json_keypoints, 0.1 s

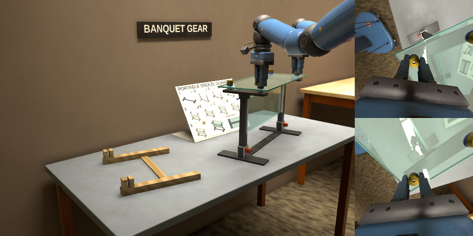R 536 -686 338, 0 0 -100, 87 -50 0, 27. L 560 -209 339, 0 0 -100, 78 -63 0, 25. Base. Camera 132 1030 532, 54 -80 -25, -83 -55 -2
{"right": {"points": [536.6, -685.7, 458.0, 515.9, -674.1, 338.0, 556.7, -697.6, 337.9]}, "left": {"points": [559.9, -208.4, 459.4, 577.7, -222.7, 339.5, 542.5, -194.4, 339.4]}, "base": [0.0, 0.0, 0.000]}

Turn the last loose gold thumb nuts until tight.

{"right": {"points": [537.1, -685.9, 457.6, 520.0, -674.9, 337.6, 553.8, -697.1, 337.6]}, "left": {"points": [559.8, -208.0, 459.0, 574.8, -221.1, 339.1, 545.1, -195.1, 339.0]}, "base": [-0.1, 0.0, 0.000]}
